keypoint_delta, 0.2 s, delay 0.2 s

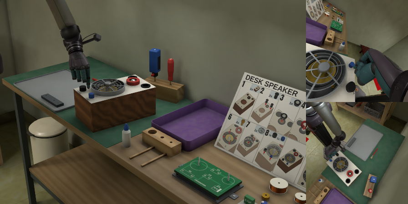R -255 645 1510, 15 98 -16, 30 -20 -93, 0, tips 21 44 80, 17 50 125, 6 44 74, -10 41 66, -23 39 60. Base. Camera 821, 0 43 90, 100 -1 0

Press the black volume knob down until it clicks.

R468502548499499500500499500t501500501i500498499m500499500r500500500l500500500 B500500500
